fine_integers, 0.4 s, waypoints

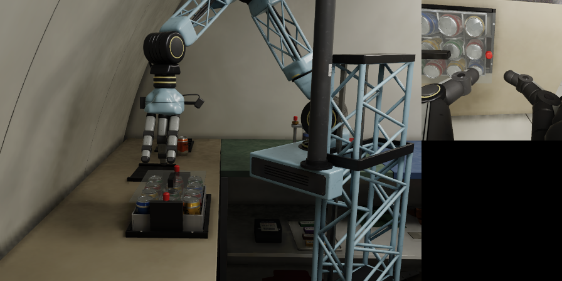R 167 561 1079, -5 5 -100, -73 68 8, 40, tips 0 -33 176, 30 124 157, 0 30 178, -30 125 157. Base. Camera -753 1198 1362, 74 -64 -22, -65 -76 0
16676,56092,107866,12498,-28497,-1107,3981,0,-3282,17558,3034,12448,15699,0,3029,17780,-3034,12462,15704,0,0,0

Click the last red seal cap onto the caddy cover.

done
